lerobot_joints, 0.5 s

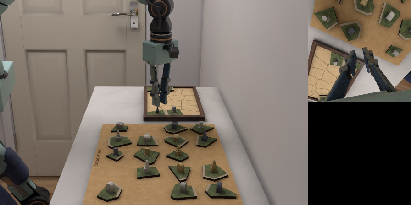R joints -6 40 -21 92 18 51 36, 560 -79 103, 0 1 -100, -85 -53 -1, 20. Torso joints 367. Base. Camera 331 -1270 553, 16 92 -36, 99 -17 1
{"j1.pos": -5.7, "j2.pos": 39.7, "j3.pos": -20.5, "j4.pos": 92.4, "j5.pos": 17.6, "j6.pos": 51.3, "j7.pos": 36.2, "grip.pos": 14, "t1.pos": 366.5, "forward.pos": 0.0, "left.pos": 0.0, "turn_left.pos": 0.0}

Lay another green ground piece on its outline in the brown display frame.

{"j1.pos": 12.8, "j2.pos": 37.9, "j3.pos": -10.3, "j4.pos": 94.3, "j5.pos": 4.7, "j6.pos": 57.7, "j7.pos": -19.0, "grip.pos": 14, "t1.pos": 366.6, "forward.pos": -0.1, "left.pos": -0.2, "turn_left.pos": 0.0}
